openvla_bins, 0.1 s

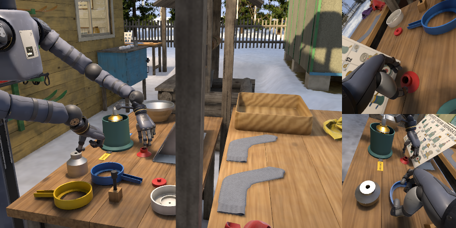R -323 140 1199, -22 85 47, 65 -23 72, 27, tips 16 18 107, 17 75 108, 7 44 75, -10 40 66, -21 39 59. L -130 137 1441, 0 96 29, -48 -26 84, 48, tips 15 -15 124, 24 -78 125, 6 -78 125, -10 -40 66, -21 -39 60. Base. Camera 614, -1 -96 -29

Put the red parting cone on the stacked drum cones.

128 128 128 128 128 128 71 128 128 128 128 128 128 128 128 128 128 128 128 128 128 128 128 131 129 128 128 128 126 128 128 128 128 128 128 128 128 128 128 128 128 128 128 128 128 128 128
